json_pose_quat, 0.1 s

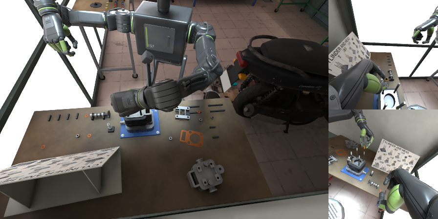R 406 -272 1098, -10 24 -97, 94 35 -1, 11, tips 18 28 106, 17 66 108, 6 44 74, -10 40 66, -22 39 60. L 547 -14 1062, -53 -37 -76, -56 83 0, 0, tips 15 -36 125, 16 -58 126, 7 -44 67, -10 -41 60, -22 -40 54. Base. Camera 842 196 1498, -54 -11 -83, -24 97 3
{"right": {"position": [0.406, -0.272, 1.098], "rotation": [0.109, -0.567, -0.813, -0.070], "gripper": 0.011, "thumb": [0.018, 0.028, 0.106], "index": [0.017, 0.066, 0.108], "middle": [0.006, 0.044, 0.074], "ring": [-0.010, 0.040, 0.066], "little": [-0.022, 0.039, 0.060]}, "left": {"position": [0.547, -0.014, 1.062], "rotation": [0.330, 0.276, -0.897, 0.104], "gripper": 0.000, "thumb": [0.015, -0.036, 0.125], "index": [0.016, -0.058, 0.126], "middle": [0.007, -0.044, 0.067], "ring": [-0.010, -0.041, 0.060], "little": [-0.022, -0.040, 0.054]}, "base": [0.000, 0.000, 0.000]}

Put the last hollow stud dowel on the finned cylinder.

{"right": {"position": [0.406, -0.271, 1.098], "thumb": [0.018, 0.029, 0.106], "ring": [-0.010, 0.041, 0.066], "little": [-0.021, 0.039, 0.059]}, "left": {"position": [0.547, -0.016, 1.052], "rotation": [0.336, 0.281, -0.893, 0.105], "thumb": [0.016, -0.043, 0.123], "index": [0.017, -0.051, 0.124], "ring": [-0.010, -0.042, 0.059], "little": [-0.021, -0.041, 0.054]}}
